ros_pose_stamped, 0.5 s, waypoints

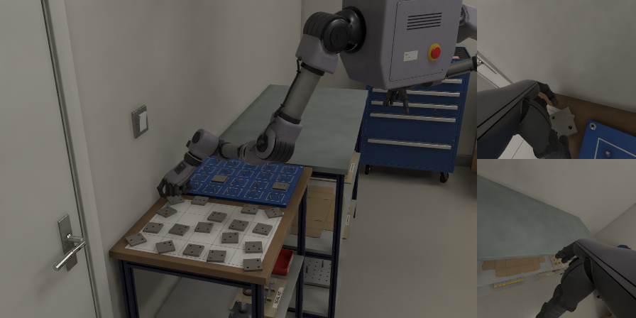R 363 -402 196, 0 0 -100, 100 0 0, 96, tips 15 -12 123, 26 105 124, 5 106 125, -16 106 122, -40 102 103. L 412 558 22, 15 -1 -99, 9 -100 2, 37, tips 15 -11 115, 24 -82 116, 5 -43 74, -11 -40 65, -27 -38 59. Base. Camera -1032 1054 809, 82 -42 -40, -47 -88 -2
right_pose: {position: {x: 0.3626, y: -0.4017, z: 0.1961}, orientation: {x: -0.707, y: -0.707, z: 0.000, w: 0.000}}
right_gripper: {position: 0.0960}
right_thumb: {thumb_x: 0.0150, thumb_y: -0.0120, thumb_z: 0.1231}
right_index: {index_x: 0.0259, index_y: 0.1054, index_z: 0.1244}
right_middle: {middle_x: 0.0050, middle_y: 0.1063, middle_z: 0.1253}
right_ring: {ring_x: -0.0161, ring_y: 0.1062, ring_z: 0.1217}
right_little: {little_x: -0.0397, little_y: 0.1020, little_z: 0.1032}
left_pose: {position: {x: 0.4124, y: 0.5580, z: 0.0220}, orientation: {x: 0.996, y: 0.047, z: 0.077, w: 0.006}}
left_gripper: {position: 0.0370}
left_thumb: {thumb_x: 0.0154, thumb_y: -0.0107, thumb_z: 0.1145}
left_index: {index_x: 0.0239, index_y: -0.0821, index_z: 0.1161}
left_middle: {middle_x: 0.0050, middle_y: -0.0433, middle_z: 0.0743}
left_ring: {ring_x: -0.0113, ring_y: -0.0404, ring_z: 0.0655}
left_little: {little_x: -0.0270, little_y: -0.0376, little_z: 0.0593}
base: {forward: 0.0000, left: 0.0000, turn_left: 0.000}

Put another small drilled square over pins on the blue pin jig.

left_pose: {position: {x: 0.4131, y: 0.5573, z: 0.0016}, orientation: {x: 0.996, y: 0.046, z: 0.077, w: 0.006}}
left_gripper: {position: 0.0351}
left_thumb: {thumb_x: 0.0154, thumb_y: -0.0127, thumb_z: 0.1125}
left_index: {index_x: 0.0239, index_y: -0.0801, index_z: 0.1141}
left_middle: {middle_x: 0.0050, middle_y: -0.0433, middle_z: 0.0744}
left_ring: {ring_x: -0.0115, ring_y: -0.0406, ring_z: 0.0658}
left_little: {little_x: -0.0274, little_y: -0.0376, little_z: 0.0590}
